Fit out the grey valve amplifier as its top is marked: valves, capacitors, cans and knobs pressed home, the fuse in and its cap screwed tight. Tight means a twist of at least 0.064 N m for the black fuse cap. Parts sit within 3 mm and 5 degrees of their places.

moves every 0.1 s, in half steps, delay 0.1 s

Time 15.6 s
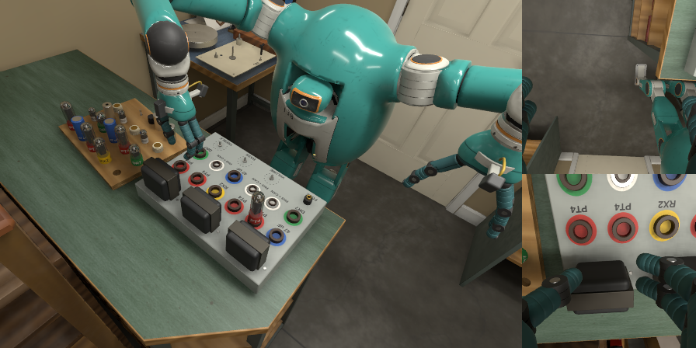C547 R461624380501600498579498438047t500467646i512532647m488532647e442563453 L594598328500600501421499561126t500575645i512426647m488426647e660560357

R411516556e474504566
R410516558502500501500
R410514558
R410516558
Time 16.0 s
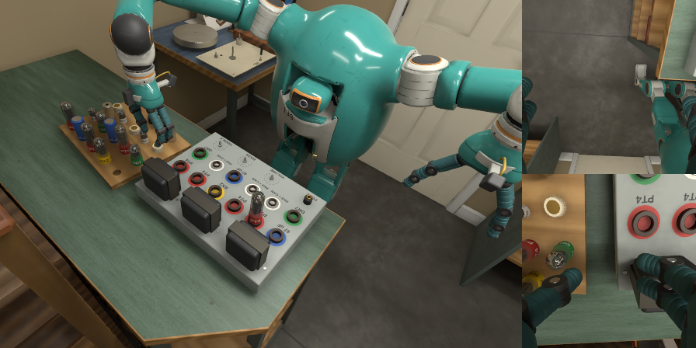C547 R442627393501600499579499439047t500467646i512532647m488532647e437565467 L594598328500600501421499561126t500575645i512426647m488426647e660560357

R410516558
R412518554e494506550
R415520552e496504542
R436520541501500503500
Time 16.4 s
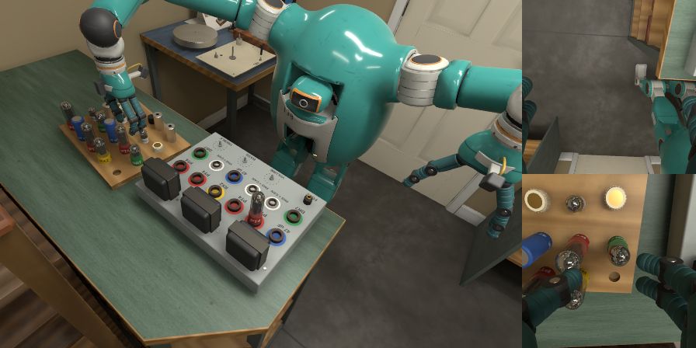C547 R423631405501600499579499439047t500467646i512532647m488532647e435567478 L594598328500600501421500561126t500575645i512426647m488426647e660560357

R455522529 L500502500
R478510513
hold
R500500500
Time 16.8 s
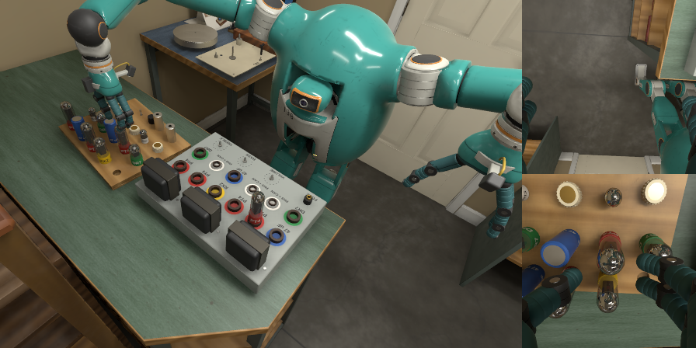C547 R417634409500600500579500439047t500467646i512532647m488532647e434568481 L594598328500600501421500561126t500575645i512426647m488426647e660560357

hold
R500502500t500505500i500496500m500496500
R502516501t500506500i500495500m500495500
R502532501t500506500i500495500m500495500
R502536501t500506500i500495500m500495500
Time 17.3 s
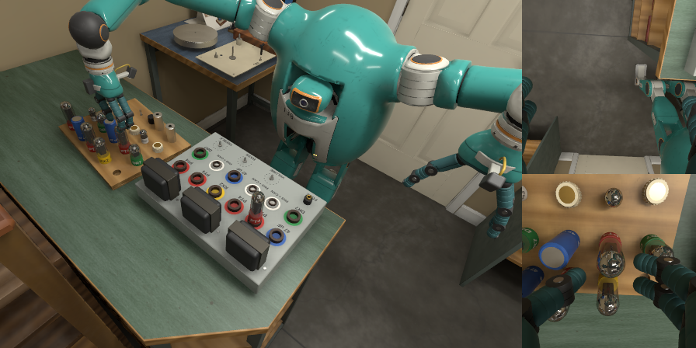C547 R417637409500600500579500439038t500473646i512528647m488528647e434570481 L594598328500600501421500561126t500575645i512426647m488426647e660560357

R500532500t500506500i500495500m500495500
R501526498t500506500i500495500m500495500
R500520500t500506500i500495500m500495500
R500510500t500506500i500495500m500495500
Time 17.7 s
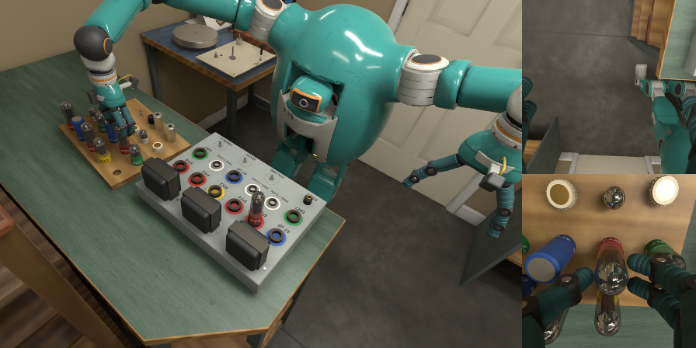C547 R417643409500600500579500439026t500479646i512522647m488522647e434572481 L594598328500600501421500561126t500575645i512426647m488426647e660560357

Rt500506500i500495500m500495500
Rt500501499i500500499m500498500
Rt500511495i500492497m500493497
Rt500522490i500484494m500485494
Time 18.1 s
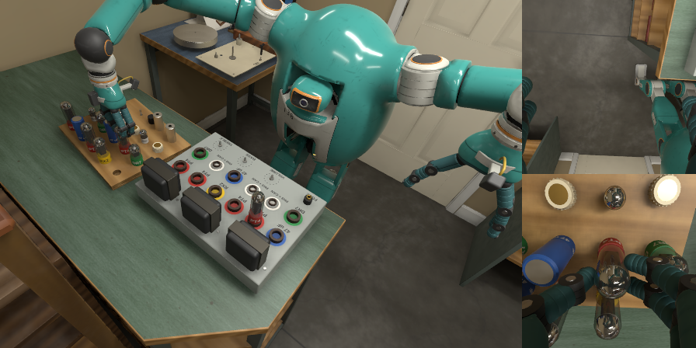C547 R417643409500600500579500439022t500481646i512521646m488520647e434572481 L594598328500600501421500561126t500575645i512426647m488426647e660560357

Rt500529485i500477491m500479491
hold
Rm500479491
R500494500
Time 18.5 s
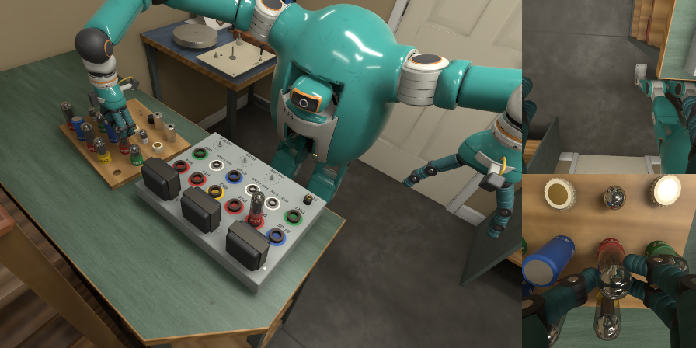C547 R417643409500600500579500439019t500484645i512520646m488519646e434572481 L594598328500600501421500561126t500575645i512426647m488426647e660560357

R500474500
R500448500
R500418500e507466504
R503400499e509460501
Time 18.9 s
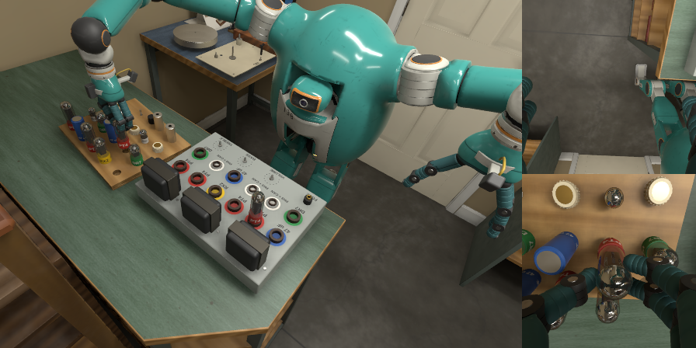C547 R417633409500600500579500439019t500484645i512520646m488519646e434568481 L594598328500600501421500561126t500575645i512426647m488426647e660560357

R513394494500504500500e509464493
R528404484500508500500e509466485
R554430467501516498500e510470471
R578452451500522500500e510476460
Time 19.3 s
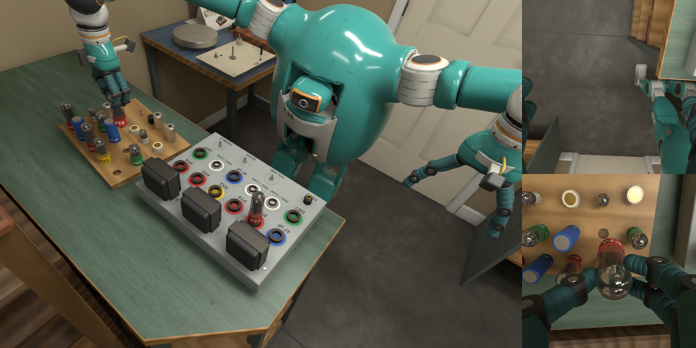C547 R423613405500600499575500434019t500484645i512520646m488519646e436561478 L594598328500600501421500561126t500575645i512426647m488426647e660560357

R592476443500524500500e512480453
R595496442498526499500
R596500441498526499500
R596502441498526499500
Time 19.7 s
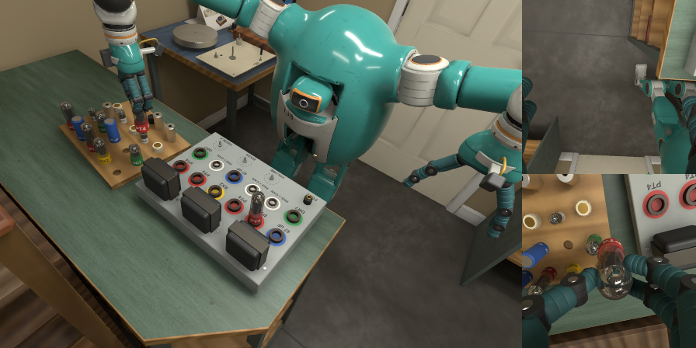C547 R443610393500600499561499421019t500484645i512520646m488519646e439558467 L594598328500600501421500561126t500575645i512426647m488426647e660560357

R596502441498528499500
R596502441498528499500e527488432
R596502441498526499500e534482432
R595502442499526497500
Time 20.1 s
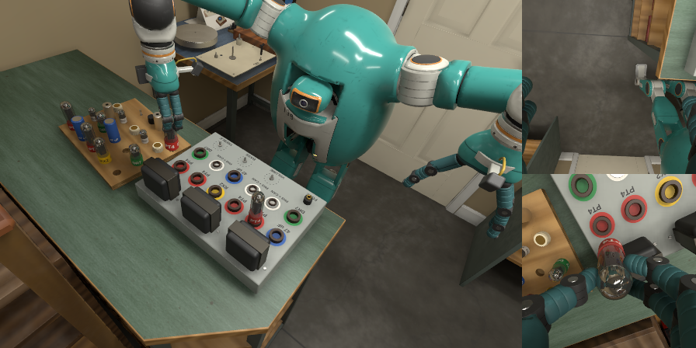C547 R464611380500600498544498410019t500484645i512520646m488519646e445555453 L594598328500600501421500561126t500575645i512426647m488426647e660560357

R596502441499526497500
R596504441498526499500
R596508441498528499500t500525487
R592516443498526499500e556496433
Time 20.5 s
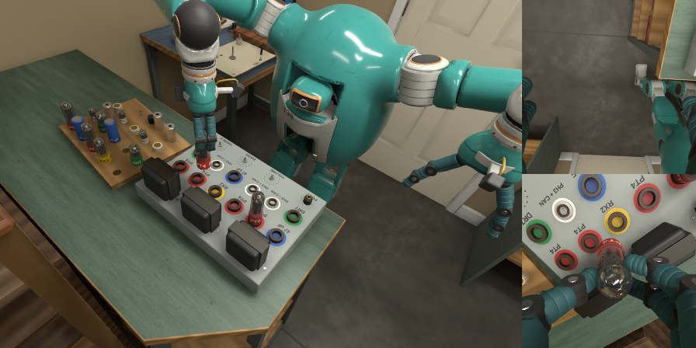C547 R485612367500600497525498403019t500484645i512520646m488519646e455554437 L594598328500600501421500561126t500575645i512426647m488426647e660560357

R581536450498522499500
R563554461497518498500
R538564476498512499500
R513552489
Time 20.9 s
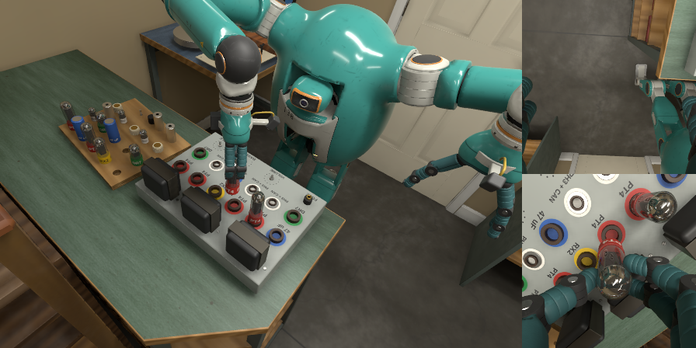C547 R498622358500600496512496401019t500484645i512520646m488519646e463558426 L595598328500600501421500561126t500575645i512426647m488426647e660560357

R503532499
hold
hold
hold
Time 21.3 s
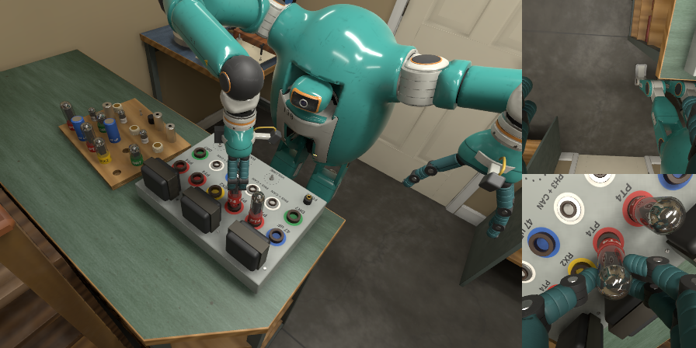C547 R499626358500600496512496401019t500484645i512520646m488519646e463560425 L594598328500600501421500561126t500575645i512426647m488426647e660560357

R500508500
R501514503
R501518503
R499518502
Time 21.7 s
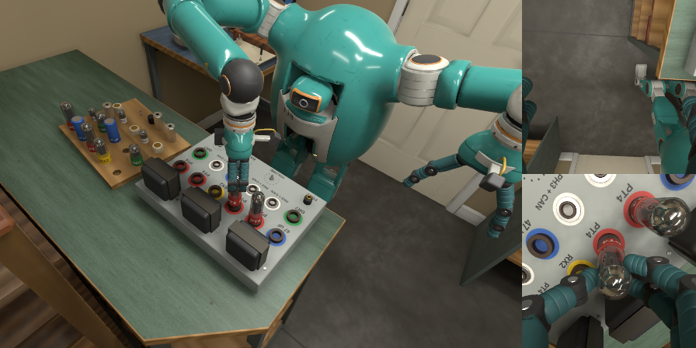C547 R499628358500600496512496401019t500484645i512520646m488519646e463561425 L594598328500600501421500561126t500575645i512426647m488426647e660560357

R500520500
R500524500e501502498
R500528500e499506497
R499532502
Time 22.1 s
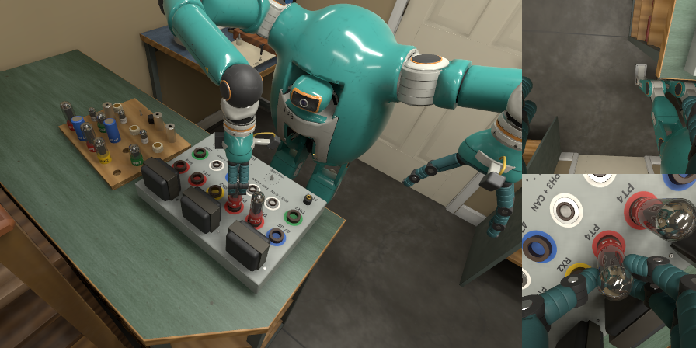C547 R499630358500600495512495401018t500484644i512521646m488519646e463561425 L595598328500600501421500561126t500575645i512426647m488426647e660560357

R497532501t500526487i500478492m500479492
R500522500
R500512500
R500502500
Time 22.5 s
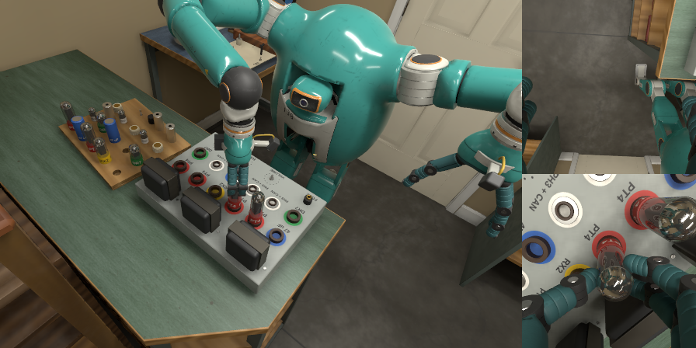C547 R499631358500600495512495401018t500484644i512520646m488519646e462562425 L594598329500600501421500561126t500575645i512426647m488426647e660560357

R500502500
R500502500
hold
hold
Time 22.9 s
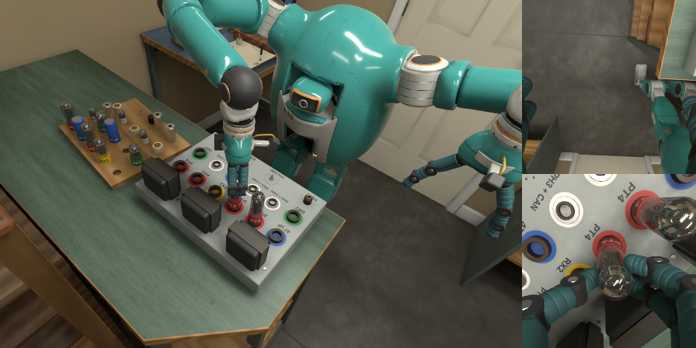C547 R499631358500600496512496401019t500484644i512520646m488519646e462562425 L594598328500600501421500561126t500575645i512426647m488426647e660560357

R500502500t500520491i500483495m500484495
R500500500t500507498i500494499m500494499
Rt500499500i500501500m500501500
Rt500498500i500502500m500502500
R500496500t500497499i500503499m500503499
R500488500t500497500i500504500m500504500
R500468500t500486500i500511500m500512500
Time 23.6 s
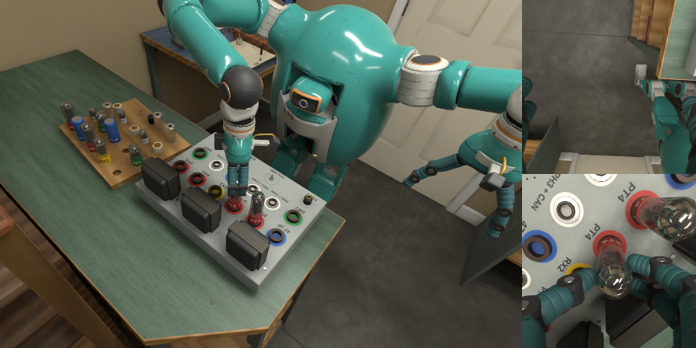C547 R499630358500600496512496401026t500480644i512524646m488523646e463562425 L594598328500600501421500561126t500575645i512426647m488426647e660560357

R496452502t500487501i500509501m500510501
R485446510i500505500m500506500
R466452517500502500500i500501500
R438470530500504500500e467482543
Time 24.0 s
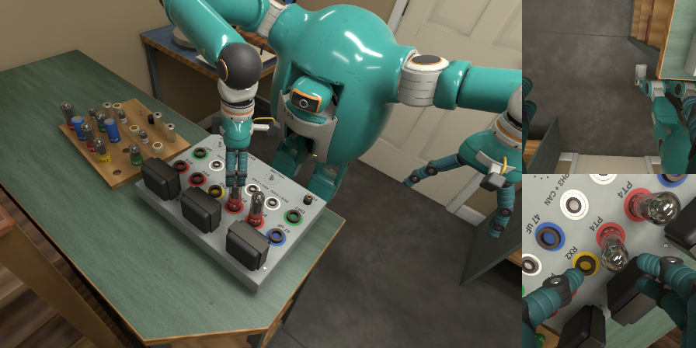C547 R495619360500600496512496401047t500468645i512532647m488532646e461557428 L595598328500600501421499561126t500575645i512426647m488426647e660560357

R414488539501506498500t500499500e455490557
R401502546503506499500e449502563
R400516547503506499500e450512561
R400516547502506501500e453512563
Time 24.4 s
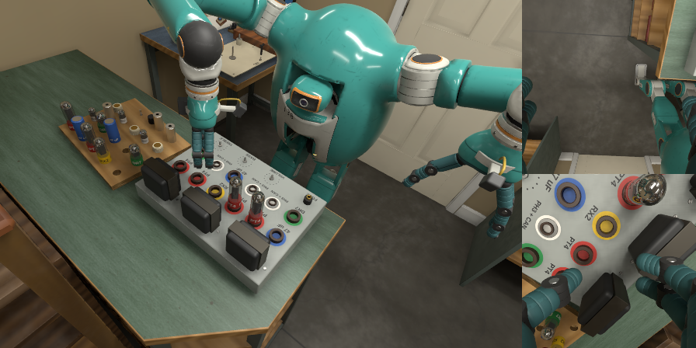C547 R476619370500600497507497400047t500467645i512532647m488532646e450557441 L594598328500600501421500561126t500575645i512426647m488426647e660560357

R402514547502506501500e460512560
R404516548502506501500e464512560
R401516548500506500500e469512560
R401514546500506500500e473512556
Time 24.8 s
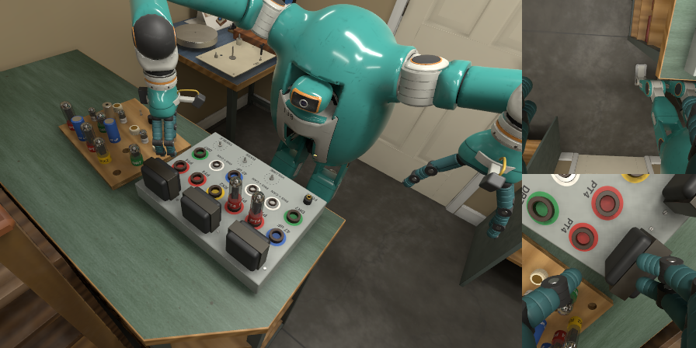C547 R454622380500600497503497400047t500467645i512532647m488532646e442559455 L594598328500600501421499561126t500575645i512426647m488426647e660560357

R401514546502506501500e479512550
R401518548503504499500e481516544
R401514546500504500500e485510545
R402516547502506501500
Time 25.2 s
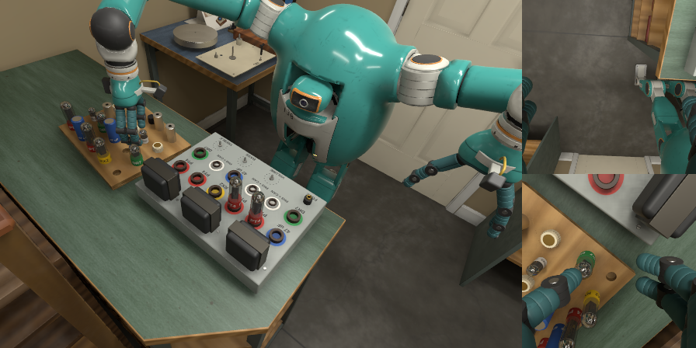C547 R433626390501600498499498400047t500467645i512532647m488532646e438562466 L594598328500600501421499561126t500575645i512426647m488426647e660560357

R402514547502506501500
R401516546502506501500
R401516546502506501500
R403516545500506500500
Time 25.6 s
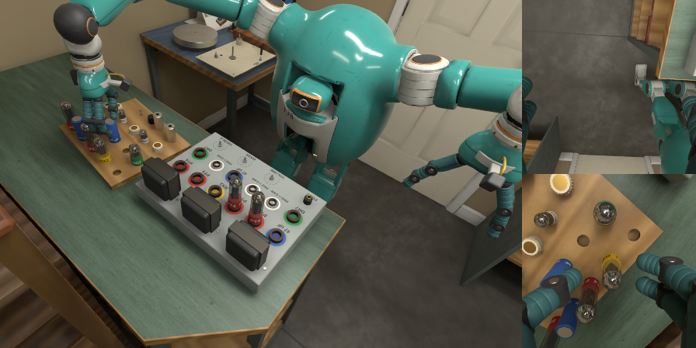C547 R412629401500600499495499400047t500467645i512532647m488532646e436566471 L594598328500600501421500561126t500575645i512426647m488426647e660560357

R409518543500506500500
R428520534502504501500e498512499
R452520522e499508495
R475512511
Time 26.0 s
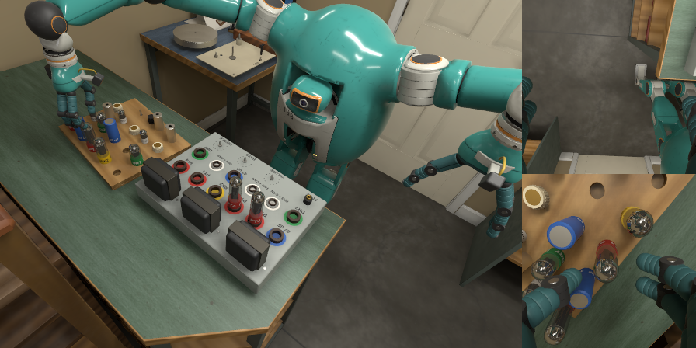C547 R396633408500600500492500400047t500467645i512532647m488532646e435569471 L594598328500600501421500561126t500575645i512426647m488426647e660560357

hold
R498498499499502502500
hold
hold
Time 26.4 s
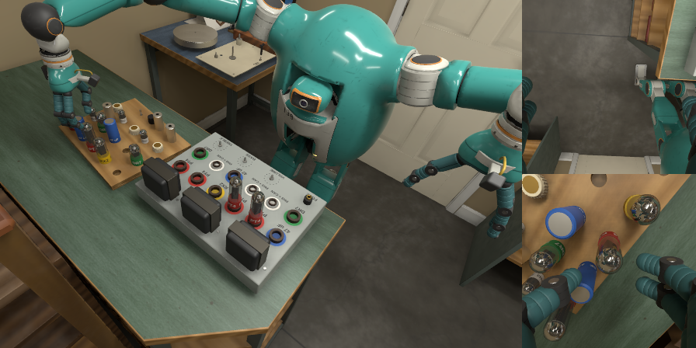C547 R395633409500600500491500400047t500467645i512532647m488532646e435570472 L594598328500600501421500561126t500575645i512426647m488426647e660560357

R502518501t500504500i500496500m500496500
R502536501t500505500i500495500
R502542501i500495500m500496500
R500536500t500505500i500495500m500496500
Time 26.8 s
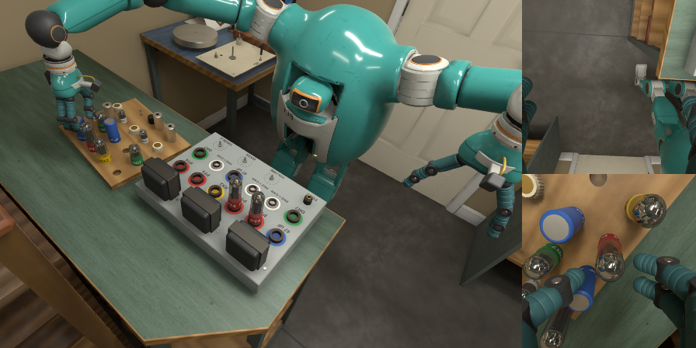C547 R395639409500600500491500400040t500471645i512528647m488528646e434572472 L594598328500600501421500561126t500575645i512426647m488426647e660560357

R500526500t500505500i500495500m500496500
R500520500t500505500i500495500m500496500
R500510500t500505500i500495500m500496500
R500504500t500505500i500495500m500496500
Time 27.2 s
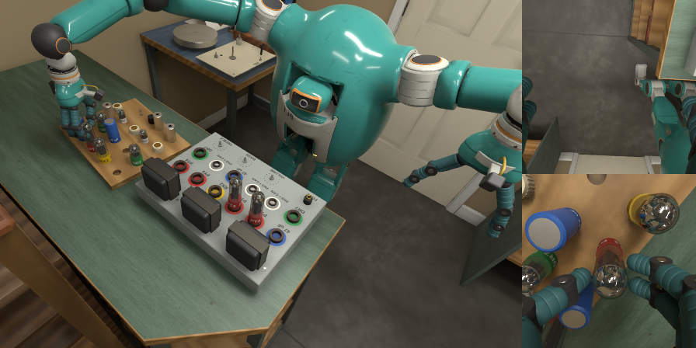C547 R395643409500600500491500400029t500477645i512522647m488524646e434574472 L594598328500600501421500561126t500575645i512426647m488426647e660560357

Rt500505500i500495500m500496500
Rt500505500i500495500m500496500
Rt500499500i500500499m500496501
Rm500496501
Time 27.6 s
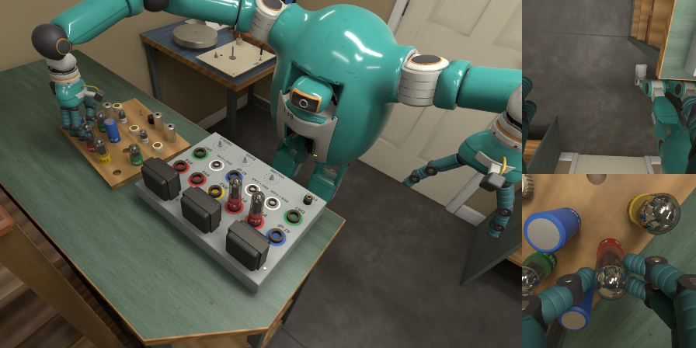C547 R395643409500600500491500400023t500480646i512520647m488520646e434574472 L594598328500600501421500561126t500575645i512426647m488426647e660560357

Ri500500499m500499500
Rt500513496i500491498m500494497
R500496500t500520493i500486496m500490496
R500478500t500517494i500488497m500491497
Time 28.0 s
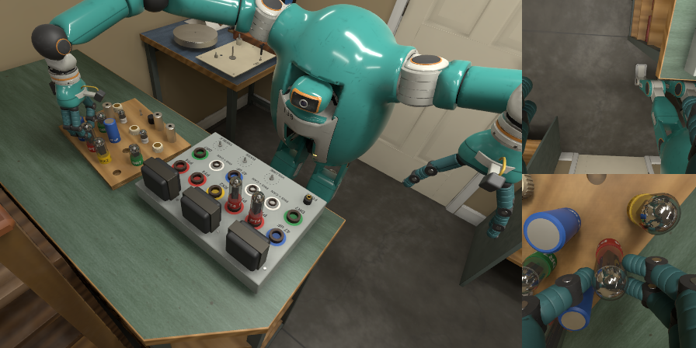C547 R395643409500600500491500400020t500481645i512519646m488518646e434574472 L594598328500600501421500561126t500575645i512426647m488426647e660560357

R500454500t500517493i500485495m500488496
R503428499t500519492i500483494m500486495e505466499
R508410498500498500500e508458498
R527408490500490500500t500520491i500482493m500485494
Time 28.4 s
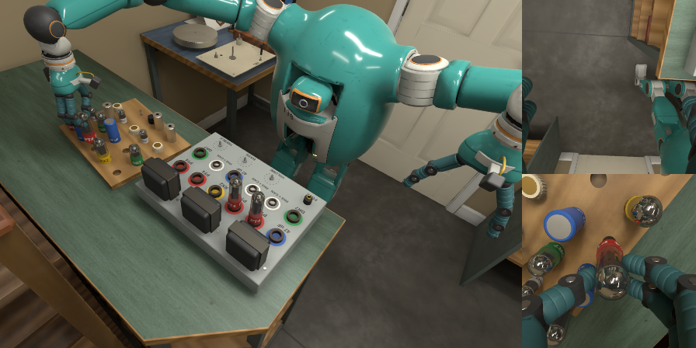C547 R396629409500600500491499400020t500482645i512519646m488518646e435568472 L594598328500600501421500561126t500575645i512426647m488426647e660560357

R548420482501482498500t500523489i500480492m500483493
R569440474501474498500t500525487i500478491m500481492
R583460466500468500500t500527486i500477490m500480491
R591474464500466500500t500526487e508480495
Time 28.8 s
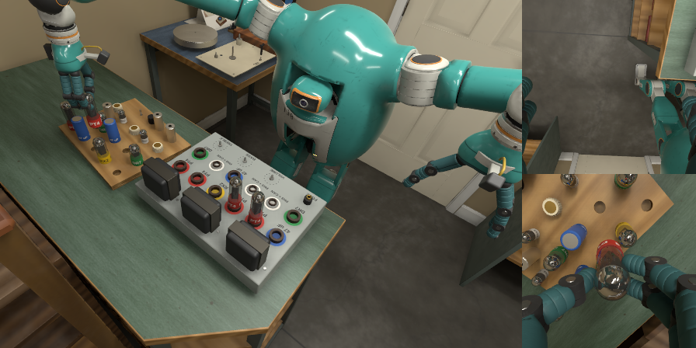C547 R409616403500600500510500400019t500482645i512519646m488518646e437562472 L594598328500600501421500561126t500575645i512426647m488426647e660560357

R593482462498466499500e508480491
R593486462499466497500t500524489i500478492m500482493
R593490465501466498500t500518492i500483494m500487495
R594486463498466499500
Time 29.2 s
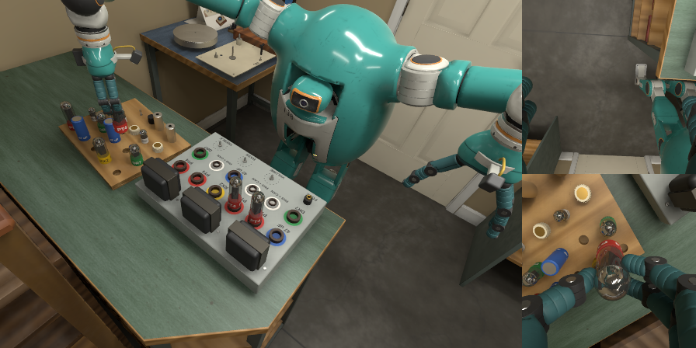C547 R430612395501600499535499406019t500482645i512519646m488518646e438559469 L594598328500600501421500561126t500575645i512426647m488426647e660560357

R591486464498466499500
R593488462498466499500m500486495e514488462
R593488462498466499500e517484459
R594490463498466499500e518486457
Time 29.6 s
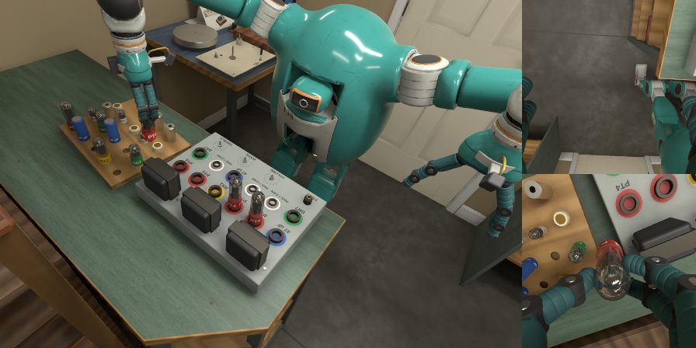C547 R450610387501600498557498418019t500482645i512519646m488518646e441556461 L594598328500600501421500561126t500575645i512426647m488426647e660560357

R591494464499466497500
R588510466499468497500
R581526467498470499500
R556554477500480500500
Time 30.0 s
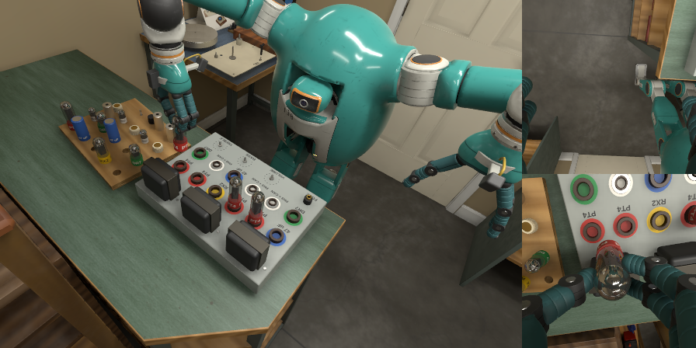C547 R469612379502600498575497434019t500482645i512519646m488518646e445556451 L594598328500600501421500561126t500575645i512426647m488426647e660560357

R533570487500488500500e502524478
R515568495
R504550498t500519492i500481493m500485495
R500528500t500518493i500482493m500486495
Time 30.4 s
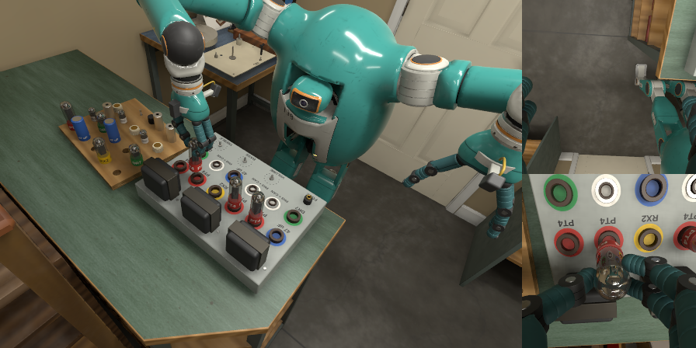C547 R473625377502600498579497438019t500482645i512519646m488518646e445562447 L594598328500600501421500561126t500575645i512426647m488426647e660560357

hold
hold
R500508500
R500518500
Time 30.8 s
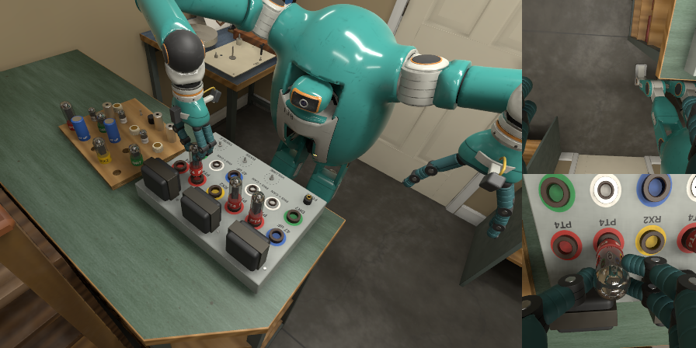C547 R473627377502600498579497438019t500482645i512519646m488518646e445562447 L594598328500600501421500561126t500575645i512426647m488426647e660560357

R500522500
R500518500
R502518501
R502524501t500521491i500480492m500485494
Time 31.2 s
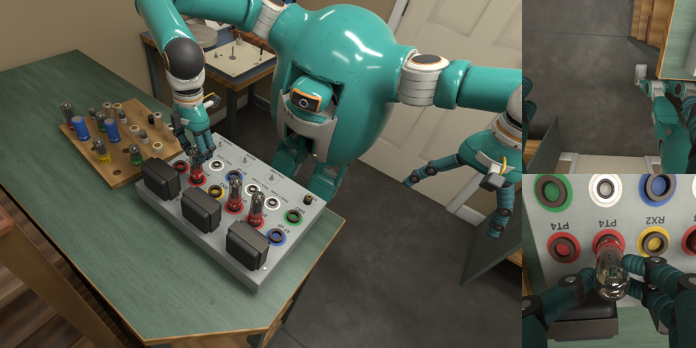C547 R473630377502600498579497438019t500482645i512519646m488518646e444564447 L595598328500600501421500561126t500575645i512426647m488426647e660560357

R500530500t500524489i500478491m500482493
R499534502t500526487i500476490m500481492
R499530502501500498500t500527486i500478491
R499522502m500481492
